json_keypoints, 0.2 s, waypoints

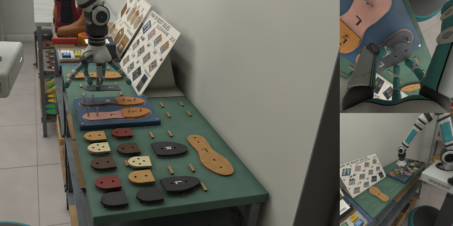R 417 162 95, 0 1 -100, -15 99 1, 44, tips 0 -28 147, 110 -36 130, 17 26 146, -18 25 147, -112 -37 129. Base. Camera 393 -1233 641, 19 89 -42, 98 -18 8
{"arm": {"points": [417.5, 161.1, 214.9, 422.2, 130.7, 94.5, 412.4, 194.0, 95.2], "thumb": [0.0, -28.4, 147.1], "index": [110.0, -36.1, 130.3], "middle": [17.4, 25.7, 145.8], "ring": [-17.6, 25.2, 146.9], "little": [-111.6, -36.6, 129.3]}, "base": [0.0, 0.0, 0.000]}

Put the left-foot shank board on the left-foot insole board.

{"arm": {"points": [418.3, 107.8, 215.2, 422.1, 83.7, 95.2, 415.2, 132.4, 95.2], "thumb": [0.0, -22.6, 144.9], "index": [111.6, -36.7, 128.7], "middle": [15.2, 20.6, 143.8], "ring": [-15.5, 20.4, 145.1], "little": [-112.0, -36.4, 129.6]}, "base": [0.0, -0.1, 0.000]}
